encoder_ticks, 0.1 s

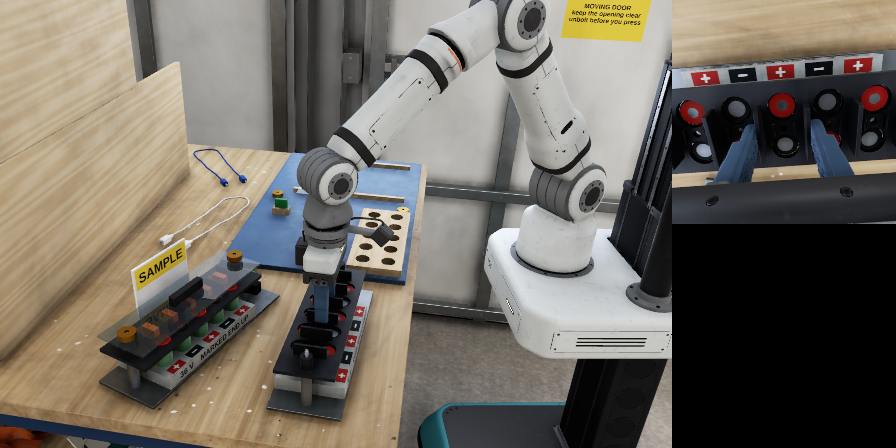R joints -29 29 100 0 51 42, 531 264 96, 0 0 -100, 22 98 0, 45. Torso joints 441. Camera 550 1066 667, -4 -88 -47, -100 3 2
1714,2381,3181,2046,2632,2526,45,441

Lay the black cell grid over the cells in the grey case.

1714,2388,3184,2046,2623,2526,36,442
